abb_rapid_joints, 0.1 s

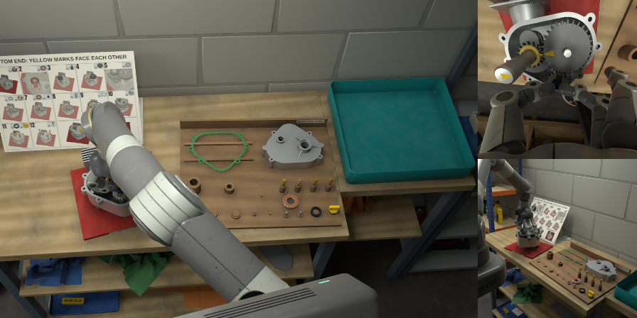R joints -49 52 -29 77 9 70 89, 616 341 147, -3 1 -100, -7 -100 -1, 5, tips 0 -16 158, 30 95 176, 0 12 160, -30 96 176. Torso joints 865. Base. Camera -160 240 1441, 52 -15 -84, -21 -98 4
MoveAbsJ [-48.7,51.8,-29.1,77.2,8.9,69.8,88.6], vmax, fine, tool0;
g_MoveTo 4.9;
Set_thumb [0.0,-16.0,158.1];
Set_index [30.3,94.8,176.1];
Set_middle [0.0,12.2,159.8];
Set_ring [-30.3,95.5,176.2];
Set_torso [865.0];
Set_base [0.0,0.0,0.0];

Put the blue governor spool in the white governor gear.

MoveAbsJ [-48.7,51.8,-29.1,77.1,8.9,69.8,88.6], vmax, fine, tool0;
g_MoveTo 7.4;
Set_thumb [0.0,-18.0,158.1];
Set_index [30.3,94.4,176.2];
Set_middle [0.0,13.7,159.8];
Set_ring [-30.3,96.6,176.2];
